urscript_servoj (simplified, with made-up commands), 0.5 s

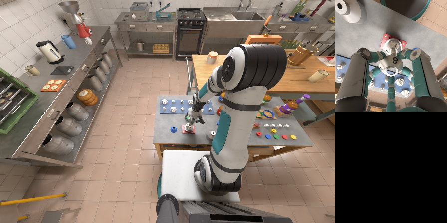R joints -1 25 130 -1 25 -57, 453 10 164, 0 0 -100, 52 85 0, 56, tips 0 -35 146, 34 -11 146, 21 29 146, -21 29 146, -34 -11 146. Torso joints 805. Base. Camera 12 190 929, 55 2 -83, 3 -100 0
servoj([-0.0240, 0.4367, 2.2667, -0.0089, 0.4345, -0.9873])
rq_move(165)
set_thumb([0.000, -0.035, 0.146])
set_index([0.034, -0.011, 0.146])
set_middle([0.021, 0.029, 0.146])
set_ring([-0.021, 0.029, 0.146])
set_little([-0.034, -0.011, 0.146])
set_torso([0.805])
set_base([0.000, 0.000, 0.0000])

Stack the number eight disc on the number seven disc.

servoj([-0.0397, 0.4271, 2.2880, 0.0004, 0.4276, -0.9802])
rq_move(188)
set_thumb([0.000, -0.033, 0.146])
set_index([0.029, -0.009, 0.145])
set_middle([0.018, 0.026, 0.144])
set_ring([-0.018, 0.025, 0.145])
set_little([-0.030, -0.009, 0.145])
set_base([0.000, 0.000, -0.0003])
